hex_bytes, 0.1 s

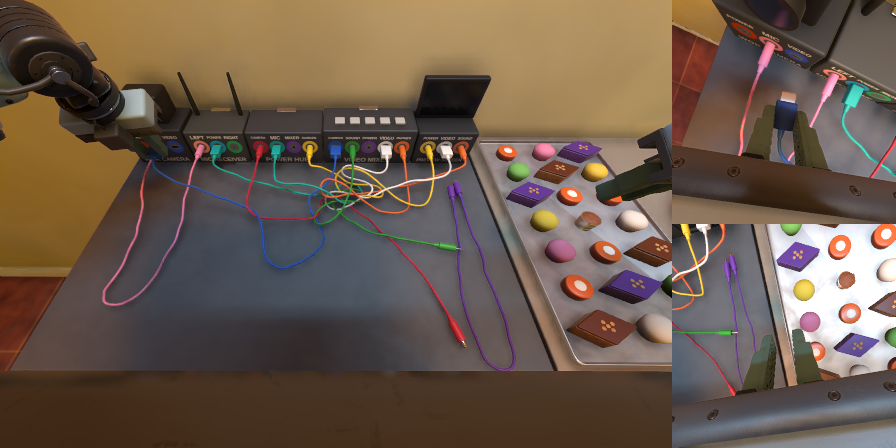R 347 247 221, -1 94 35, 100 1 0, 19. L -335 329 393, -7 94 34, 98 0 19, 21. Base. Head 0 55. Camera 431, 0 82 57, 100 0 0

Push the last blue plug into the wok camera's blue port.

800800800800800800D358547DC8D57B67FF8BAFFD800800800800800
